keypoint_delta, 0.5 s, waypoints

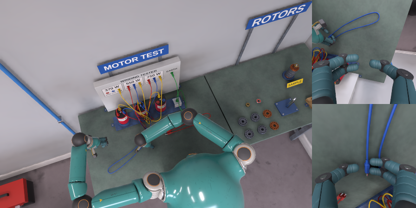R -144 1548 458, 4 97 23, -83 -9 55, 21, tips 0 -19 128, 12 20 130, -12 19 131. L -388 1356 388, 16 98 15, -93 20 -30, 21, tips 0 20 129, 12 -19 130, -12 -19 130. Base. Camera 1548, -5 90 43, 100 5 0

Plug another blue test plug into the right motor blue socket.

R506503496505500496497500501t500497503i500498502m500501500 L500500500495501499504499502t500501500i500500500m500500500 B500500500
